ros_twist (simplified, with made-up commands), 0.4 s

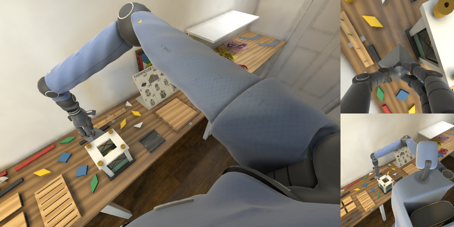R 751 218 165, 0 -1 -100, -99 14 0, 14, tips 0 -17 176, 15 20 177, -15 18 178. Base. Camera 129 -32 895, 58 -26 -77, -40 -91 0

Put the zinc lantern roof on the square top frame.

twist: {linear: {x: -0.050, y: -0.024, z: 0.246}, angular: {x: 0.01, y: 0.02, z: -0.28}}
gripper: {position: 0.000}
thumb: {thumb_x: 0.000, thumb_y: 0.000, thumb_z: 0.000}
index: {index_x: 0.000, index_y: 0.000, index_z: 0.000}
middle: {middle_x: 0.000, middle_y: 0.000, middle_z: 0.000}
cmd_vel: {linear: {x: 0.000, y: 0.000}, angular: {z: 0.000}}
